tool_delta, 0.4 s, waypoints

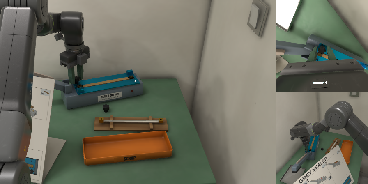R -198 694 1104, 0 100 -1, 57 0 82, 32. Base. Camera 780, 3 56 83, 100 -5 0

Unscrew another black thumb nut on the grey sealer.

R500500500500500555500 B500500500
